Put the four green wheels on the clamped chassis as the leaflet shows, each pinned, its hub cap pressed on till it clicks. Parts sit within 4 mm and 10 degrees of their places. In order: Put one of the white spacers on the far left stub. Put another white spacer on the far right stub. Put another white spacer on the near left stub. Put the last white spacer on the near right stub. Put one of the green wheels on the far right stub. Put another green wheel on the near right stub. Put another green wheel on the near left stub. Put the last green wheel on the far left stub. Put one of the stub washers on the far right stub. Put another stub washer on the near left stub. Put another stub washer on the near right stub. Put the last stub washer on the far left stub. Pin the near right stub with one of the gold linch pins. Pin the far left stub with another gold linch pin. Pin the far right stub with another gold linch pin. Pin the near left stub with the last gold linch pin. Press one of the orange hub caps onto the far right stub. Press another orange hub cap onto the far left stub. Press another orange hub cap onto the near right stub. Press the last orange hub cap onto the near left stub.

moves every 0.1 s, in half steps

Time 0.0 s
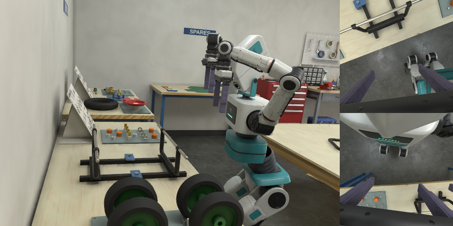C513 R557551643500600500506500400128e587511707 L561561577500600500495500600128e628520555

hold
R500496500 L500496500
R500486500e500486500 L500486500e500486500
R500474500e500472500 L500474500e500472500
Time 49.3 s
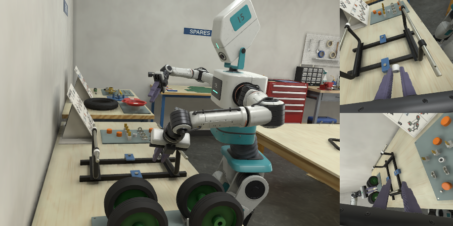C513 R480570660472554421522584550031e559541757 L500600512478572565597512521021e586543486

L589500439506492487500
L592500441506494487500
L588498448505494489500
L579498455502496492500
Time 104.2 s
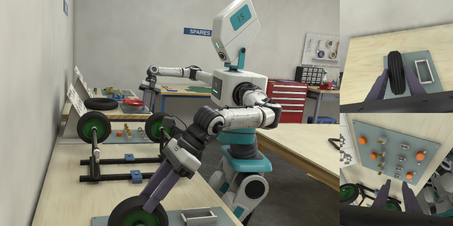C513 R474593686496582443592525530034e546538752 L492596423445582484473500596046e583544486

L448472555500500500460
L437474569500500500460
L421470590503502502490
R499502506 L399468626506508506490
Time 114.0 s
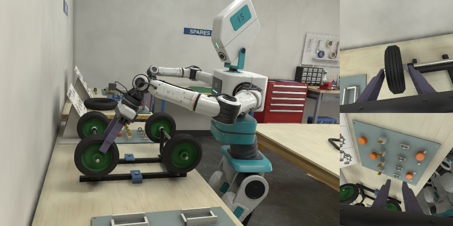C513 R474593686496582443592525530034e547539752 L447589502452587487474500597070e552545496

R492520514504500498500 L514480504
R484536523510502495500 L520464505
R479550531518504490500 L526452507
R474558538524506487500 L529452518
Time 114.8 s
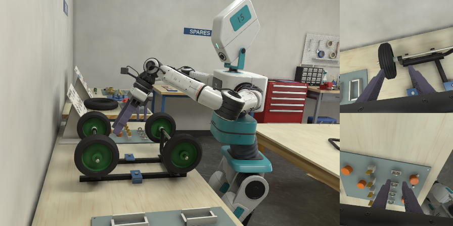C513 R465614699507594467596503528034e532539742 L457576515454588487481505598070e553541495

R491544515508502498500 L517516599493536484500
R497526505 L511530593497534486500
R499510502502500501500 L506534583501528491500
L503528565503518495500
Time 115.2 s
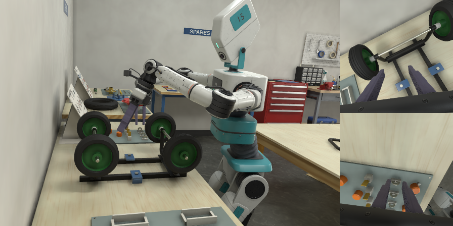C513 R464621701508595470596500527034e530541740 L460581535460591494506509599070e547541499

L502520546504510498500
L501512529
hold
hold
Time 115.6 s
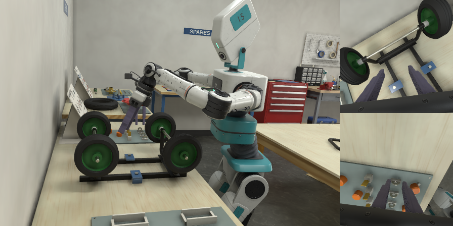C513 R464621701508595470596500527034e530541740 L460584542461592497511507599070e545543501

hold
hold
R499510497
R499522495
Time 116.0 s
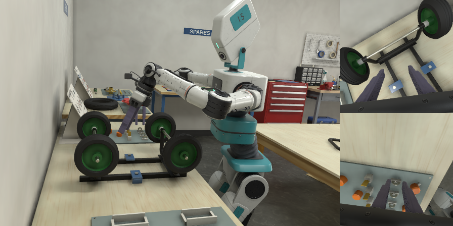C513 R464621701508595470596500527034e530541740 L460584542461592498511507599070e545543501

R498526496
R498524499
R500518500
R500512500
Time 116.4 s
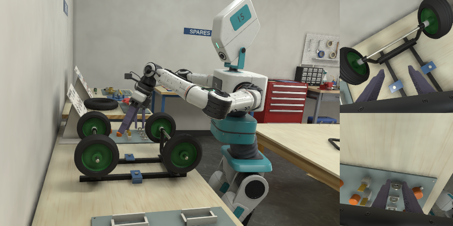C513 R464626700508595470596500527034e529544739 L460584542461592498511507599070e545543501

R500506500
hold
hold
R500500500
R500500500500500500466
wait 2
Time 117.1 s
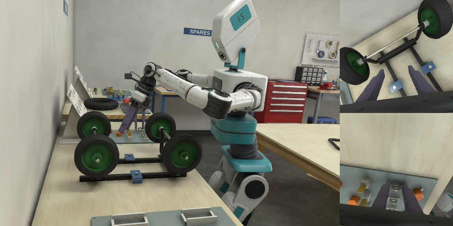C513 R464627700508595470596500527034e529544739 L460584542461592498511507599070e545543501

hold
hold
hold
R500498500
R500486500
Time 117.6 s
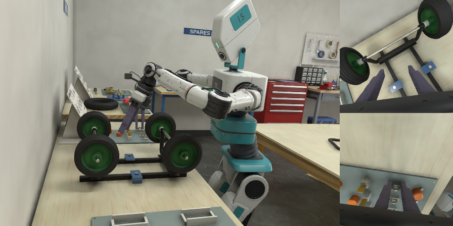C513 R464627700508595470596500527026e529544739 L460584542461592498511507599070e545543501

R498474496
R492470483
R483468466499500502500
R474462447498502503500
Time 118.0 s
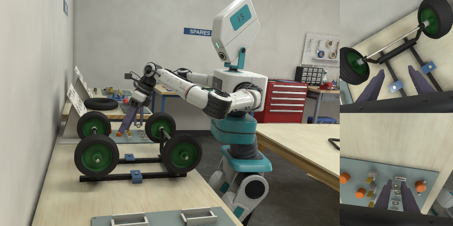C513 R461620695507595470596502527027e527542738 L460584542461592497511507599070e545543501

R467456428498500503500
R463454419497500505500e467478459
R459456414495502509500 Le500498500
R455458412495502511500
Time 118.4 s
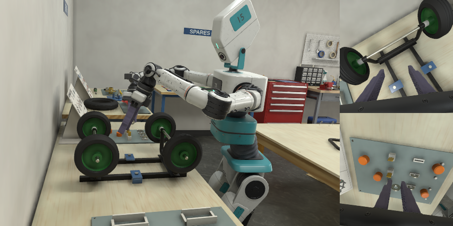C513 R452610677502594467596507526026e521538729 L460584542461592497511507599070e545543501

R452464410494502513500
R450474409492502516500
R447478407492502521500
R444480407492502525500
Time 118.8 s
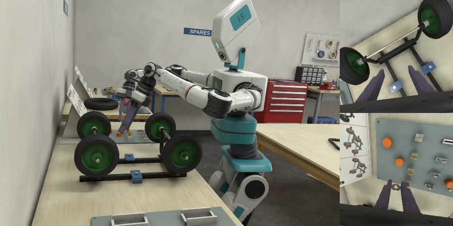C513 R441604657489592463595521524026e514536719 L460584542461592497511507599070e545542501

R442482406490502531500
R441484408491502534500e485494467
R440484407493500535500
R439484409494498536500
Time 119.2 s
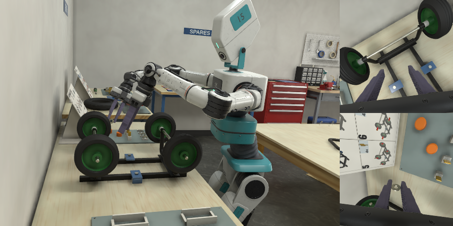C513 R428600636467585458587545522026e510536711 L460584542461592497511507599070e545542501

R440486410494500534500
R442486411494500529500
R447486414495498523500e484504427
R456488426497500517500e487504429
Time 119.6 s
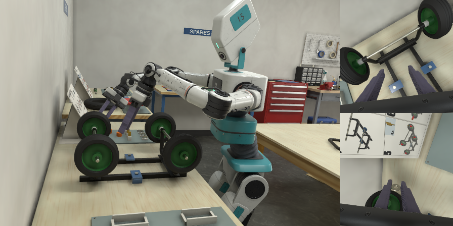C513 R416597617453575454577561521026e507538696 L460584542461592497511507599070e545542501

R467488442499500513500
R486494458499500509500
R500500469
R503500483
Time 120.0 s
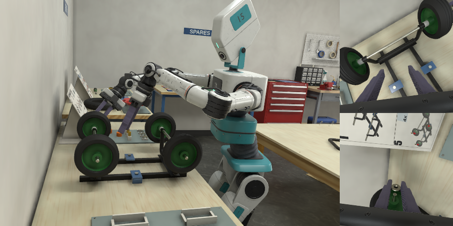C513 R414596608449573454574565520026e505539687 L460584542461592497511507599070e545542501

hold
hold
hold
hold
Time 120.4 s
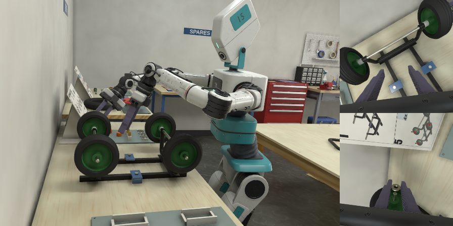C513 R414596608449573454574565520026e505539687 L460584542461592498511507599070e545542500

R503502488
R507504476
R508504475
R507500476
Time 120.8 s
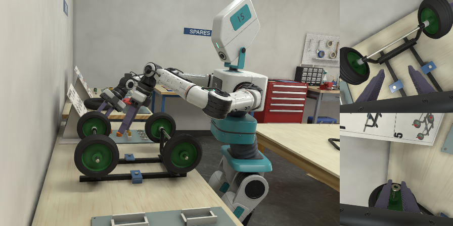C513 R415597603449573454574565520026e505539684 L460584542461592497511507599070e545542500

R505498480
R504500482
R503500483
R505500484
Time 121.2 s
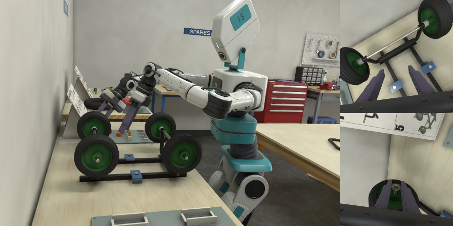C513 R416597599449573454574565520026e505539681 L460584542461592497511507599070e545542500

R506500483
R505500480
R504500482
R504500486
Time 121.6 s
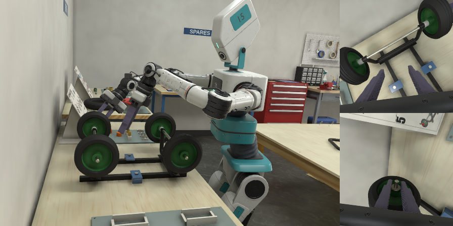C513 R417597595449573454574565520026e505539678 L460584542461592497511507599070e545542500

R502500492
hold
hold
R502500497500500500510 L500500500500500500464
R502500497500500500508
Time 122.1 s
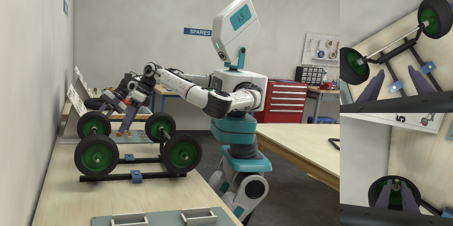C513 R417597595449573454574565520026e506539678 L460584542461592497511507599070e545542501

hold
hold
hold
hold
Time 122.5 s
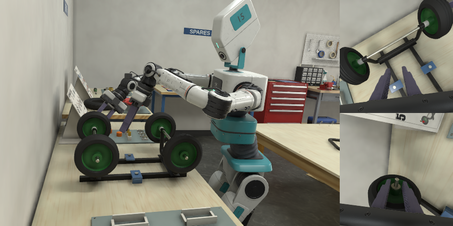C513 R417597594449573454574565520034e506539677 L460584542461592497511507599034e545542501

R500498504 L501502503
R506490509 L500504519500502500500
R516480517e499472528 L500508538498506499500
R521482531501500498500e502470543 L501512564498510496500
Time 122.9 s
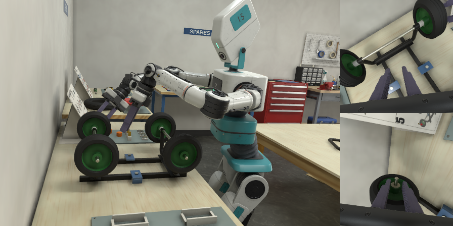C513 R420594597449573454573565520034e506536681 L460585548461592498514508599034e543543502

R525490548501500494500e503478556 L502516585496512495500
R532496566502498492500e507478572 L501518599496518495500
R540498581503498490500e513480586 L501518606494524494500
R546498589504500486500e518484586 L502518609493530493500
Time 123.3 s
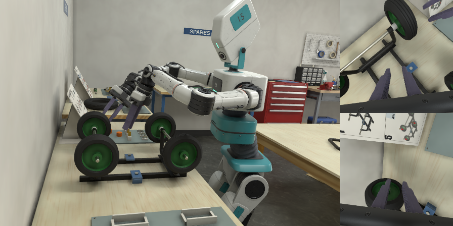C513 R427593612453576456577560522034e507531696 L461589570465594500529511595034e533543512

R547500592504498482500e523488582 L502516609493536493500
R548502595505498480500e522492572 L503516607494542491500
R549502593506498478500e525494567 L503518607493546489500
R549502593506498478500e527500563 L506520609495548490500
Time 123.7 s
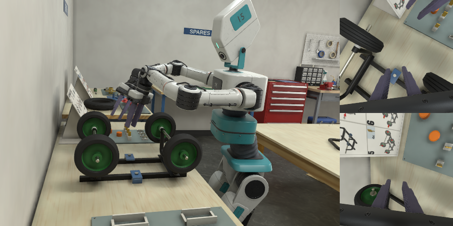C513 R438593633465584458585547524034e513529713 L461593594473596504559513580034e522543528

R548502595506496478500e529502560 L508520610499550490500
R548502595504496482500e534500560 L512524608502548492500
R547500592503496488500e540500564 L515528605504546493500
R544500593502496492500e547504566 L521534604509542494500
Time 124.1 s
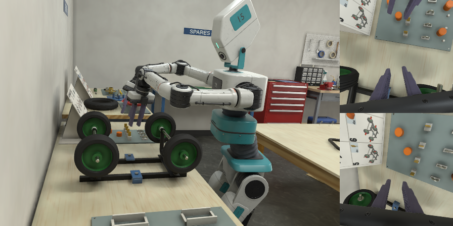C513 R448593653475588460589537527034e521529728 L464599618483598514584507553034e516545544

R544500593501496494500e550506563 L524538603512536496500
R544500593 L526540600511528497500
R543498592 L528544597510524499500
R538500584501498498500 L530548593512520500500
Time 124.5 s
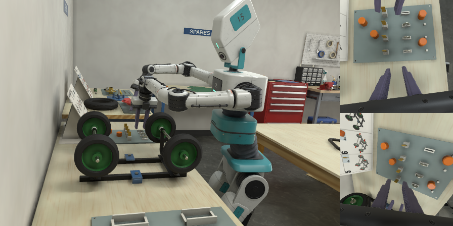C513 R458593674477589460589536529034e533531742 L470608640490596524594501534034e514551557

R533502572 L531550587509514501500e502528546
R526502553 L527546571506510501500e503522542
R518500536 L523538554504508500500e504520533
R508500517 L513532532
